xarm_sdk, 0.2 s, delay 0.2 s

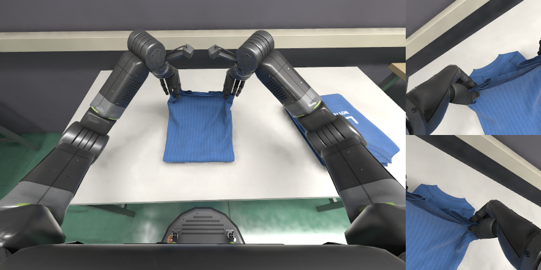R 560 -91 136, -16 17 -97, 98 -8 -18, 0, tips 16 42 124, 23 53 126, 3 49 126, -12 46 122, -27 49 109. L 566 98 136, -17 -16 -97, -98 -2 18, 0, tips 16 -38 125, 22 -52 126, 3 -51 127, -12 -47 122, -28 -49 109. Base. Head 0 52. Camera 102 0 535, 56 0 -83, 0 -100 0
right.set_servo_cartesian([560.2, -90.9, 135.8, -169.5, -8.9, 83.5])
right.set_gripper_position(0)
right.move_thumb(15.8, 41.7, 124.3)
right.move_index(23.0, 52.8, 126.4)
right.move_middle(3.4, 48.9, 125.9)
right.move_ring(-12.1, 46.4, 121.7)
right.move_little(-27.2, 49.3, 109.2)
left.set_servo_cartesian([565.9, 98.5, 136.3, 169.6, -9.1, -87.3])
left.set_gripper_position(0)
left.move_thumb(16.0, -37.7, 125.1)
left.move_index(21.6, -52.2, 126.2)
left.move_middle(3.5, -50.8, 126.5)
left.move_ring(-12.4, -47.1, 121.6)
left.move_little(-27.9, -49.1, 108.7)
base.move(0.0, 0.0, 0.0)
head.move(0.1, 51.9)

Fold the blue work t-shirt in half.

right.set_servo_cartesian([571.1, -88.1, 124.1, -167.5, -8.7, 83.7])
right.move_thumb(21.4, 82.9, 99.5)
right.move_index(17.5, 24.6, 112.5)
right.move_middle(5.4, 34.7, 117.7)
right.move_ring(-12.1, 47.3, 121.7)
right.move_little(-27.1, 49.6, 109.2)
left.set_servo_cartesian([576.1, 100.3, 124.9, 167.5, -9.0, -86.4])
left.move_thumb(21.7, -82.6, 98.7)
left.move_index(17.7, -24.7, 112.7)
left.move_middle(5.3, -35.9, 118.0)
left.move_ring(-12.1, -47.4, 122.0)
left.move_little(-27.5, -49.5, 109.2)
